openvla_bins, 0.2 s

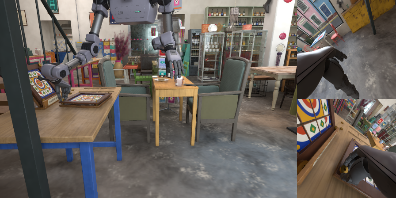R -565 -3 1245, 1 96 27, 15 -27 95, 18, tips 15 30 124, 22 65 126, 5 61 125, -12 43 56, -28 40 51. L 121 -133 1051, 1 96 27, -20 -26 94, 96, tips 15 12 123, 26 -105 124, 5 -106 125, -16 -106 122, -40 -102 103. Base. Camera 1162, -1 -96 -27

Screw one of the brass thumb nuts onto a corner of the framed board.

128 128 128 127 132 130 9 128 128 128 128 128 128 128 128 128 128 128 128 128 128 128 128 128 128 128 128 128 255 128 128 128 128 128 128 128 128 128 128 128 128 128 128 128 128 128 128
